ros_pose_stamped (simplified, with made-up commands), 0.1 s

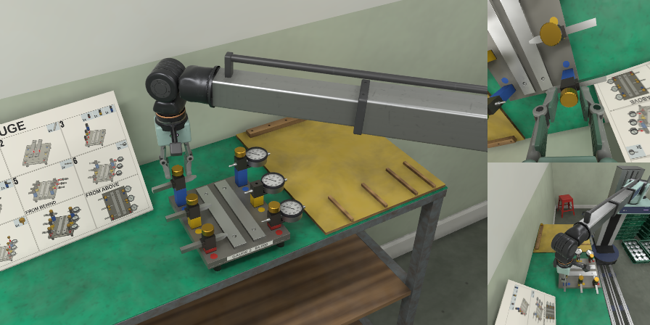R 794 -644 145, 0 0 -100, 97 -25 0, 33. Base. Camera 1103 341 926, -35 -72 -60, -89 45 -3
pose: {position: {x: 0.7936, y: -0.6440, z: 0.1445}, orientation: {x: 0.789, y: 0.614, z: 0.000, w: 0.001}}
gripper: {position: 0.0333}
base: {forward: 0.0000, left: 0.0000, turn_left: 0.000}

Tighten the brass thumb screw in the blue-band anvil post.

pose: {position: {x: 0.7936, y: -0.6441, z: 0.1445}, orientation: {x: 0.528, y: 0.849, z: 0.000, w: 0.001}}
base: {forward: 0.0001, left: 0.0000, turn_left: 0.000}
